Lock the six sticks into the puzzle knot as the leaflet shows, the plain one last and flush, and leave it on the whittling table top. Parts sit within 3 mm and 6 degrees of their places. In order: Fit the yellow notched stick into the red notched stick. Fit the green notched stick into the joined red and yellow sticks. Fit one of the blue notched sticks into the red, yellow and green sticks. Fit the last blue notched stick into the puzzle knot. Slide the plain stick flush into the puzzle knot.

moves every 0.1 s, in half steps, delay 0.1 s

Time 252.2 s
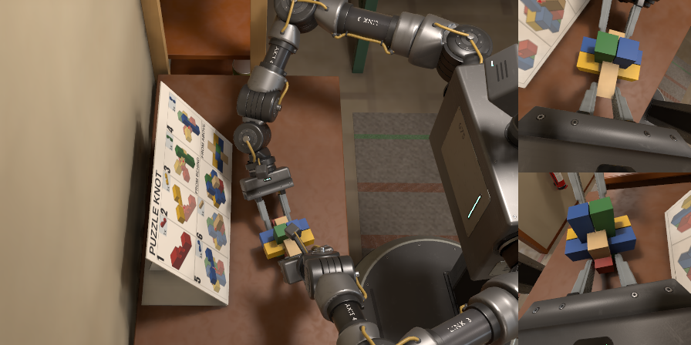C560 R518898439529555422407499464038e527829543 L527891417482585549594500535026e554805328

L494500510
L496500510
R500500500 L496500510
L496500508
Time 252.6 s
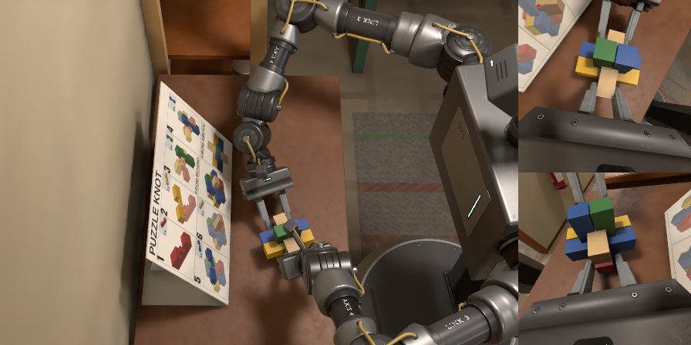C560 R518898439529555422407499464038e527828543 L526891419482585549594500535026e552805330

hold
hold
hold
R500500500500500500514 L500500500500500500526
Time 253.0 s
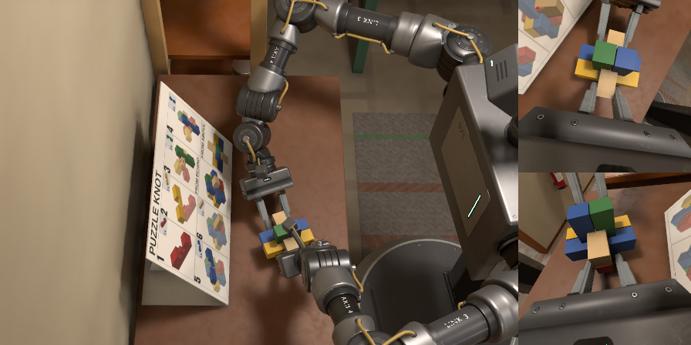C560 R518898439529555422407499464038e527828543 L525891420482585549594500535026e552805331

hold
hold
hold
hold
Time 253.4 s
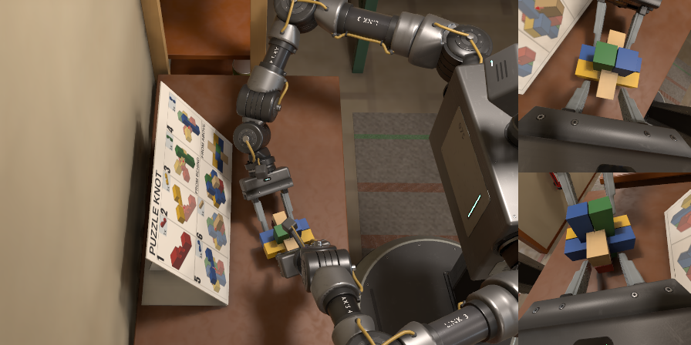C560 R518898439529555422407499464052e527829543 L525891420482585549594500535052e552805331

hold
R498496506 L504492496
R495486518 L505478488e512476489
R488470533 L509454480
R482450549 L513428471
R480430551e520446539 L513412469
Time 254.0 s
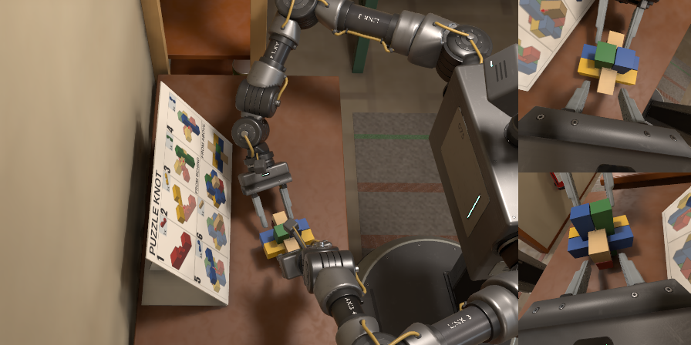C560 R517896442530555422407499464052e528826546 L526887417482585549594500535052e554801329

R482420547 L511404471
R488426535 L509414478
R491446524 L507436486
R495468514 L504464492
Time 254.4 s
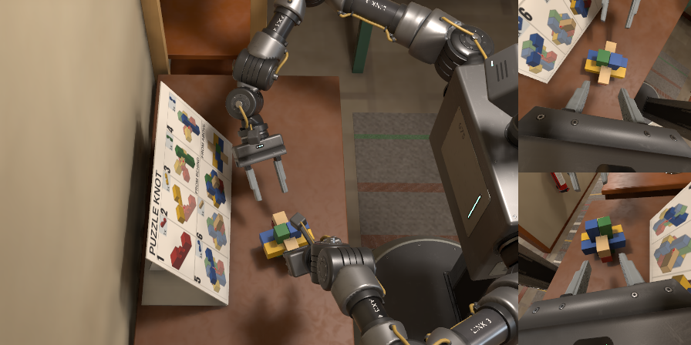C560 R513881452529555422407499464052e532816554 L529869412481585549594500535052e563789323

R496486506 L500486498
hold
L500500500
hold
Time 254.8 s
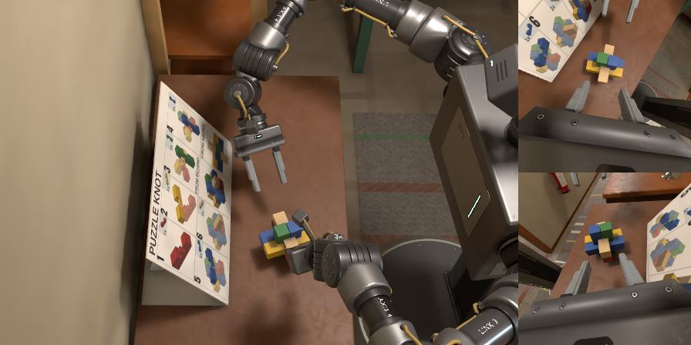C560 R513877453529555422407499464052e534814555 L529864411482585549594500535052e565786322

hold
hold
hold
hold
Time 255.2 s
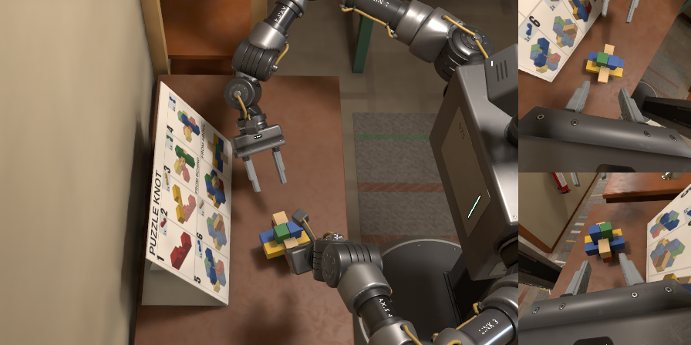C560 R513877453530555422407499464052e534814555 L529864411482585549594500535052e565786322

hold
hold
hold
hold
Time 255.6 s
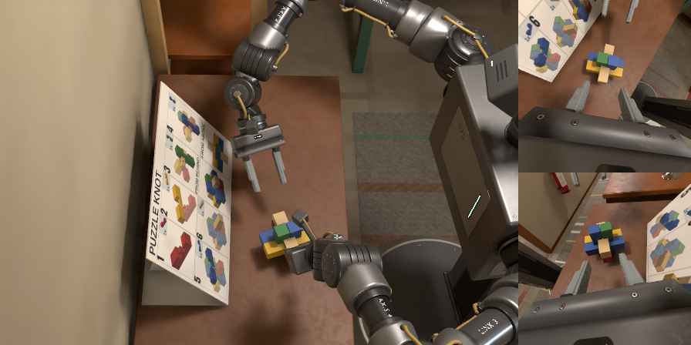C560 R513877453530555422407499464052e534814555 L529864411482585549594500535052e565786322

done
